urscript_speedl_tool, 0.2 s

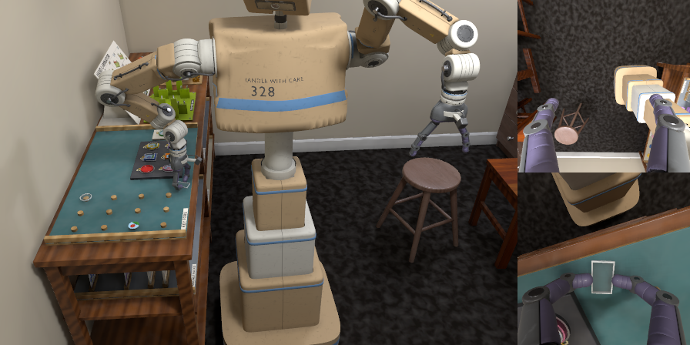R -304 1060 1414, 0 100 0, -28 0 -96, 24, tips 0 -22 130, 0 18 131. L 481 685 1063, 0 100 0, -99 0 -11, 126, tips 0 75 146, 0 -74 147. Base. Camera 1070, -1 58 82, 100 1 0

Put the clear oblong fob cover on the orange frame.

speedl(in_tool([0.001, 0.002, -0.016, 0.00, 0.00, 0.00]), a=5) # right
rq_move(238) # right
set_thumb([0.000, 0.005, -0.002]) # right
set_index([0.000, -0.007, -0.003]) # right
speedl(in_tool([0.000, 0.000, 0.000, 0.00, 0.00, 0.00]), a=5) # left
rq_move(0) # left
set_thumb([0.000, 0.000, 0.000]) # left
set_index([0.000, 0.000, 0.000]) # left
set_base([0.000, 0.000, 0.00])
